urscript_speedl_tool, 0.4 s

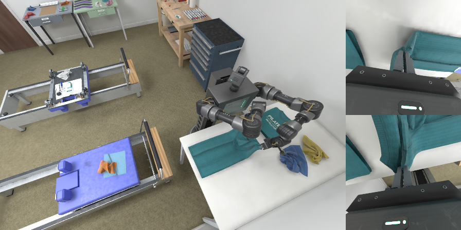R 601 1102 621, -2 99 12, -95 2 -32, 4. L 675 1104 406, -12 98 15, -94 -7 -32, 4. Base. Camera 2081, -2 84 54, 100 2 0

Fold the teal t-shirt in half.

speedl(in_tool([-0.008, -0.019, 0.000, -0.01, 0.00, -0.08]), a=5) # right
rq_move(248) # right
speedl(in_tool([-0.008, -0.038, -0.001, -0.02, 0.01, -0.08]), a=5) # left
rq_move(246) # left
set_base([0.000, 0.000, -0.059])
